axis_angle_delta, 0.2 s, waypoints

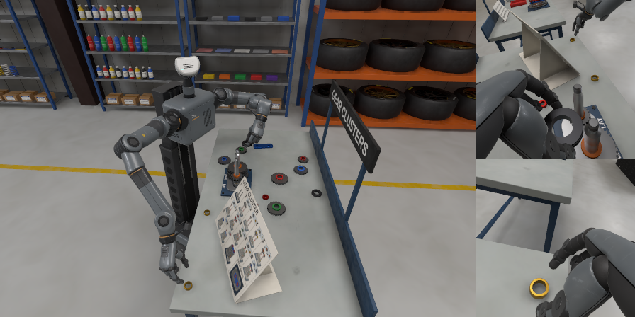R 545 -670 919, 37 17 -91, 29 -96 -6, 32, tips 17 13 124, 26 79 125, 6 44 75, -13 40 66. L 422 33 1109, -37 -21 -90, -58 81 5, 32, tips 17 -13 124, 26 -78 125, 6 -45 64, -14 -43 56. Base. Camera 1040 -1033 1881, -44 68 -58, 84 54 0

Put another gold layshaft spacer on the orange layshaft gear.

right position: 0.8 -0.4 -1.2; thumb: 0.0 0.0 0.0; index: 0.0 0.0 0.0; middle: 0.0 0.0 0.0; ring: 0.0 0.0 -0.1
left position: -1.2 -1.0 0.1; gripper: 1.7; thumb: 0.2 -2.1 -0.3; index: -0.2 2.0 -0.4; middle: 0.0 0.0 0.0; ring: 0.0 0.0 0.0
base: 0.0 0.0 0.0
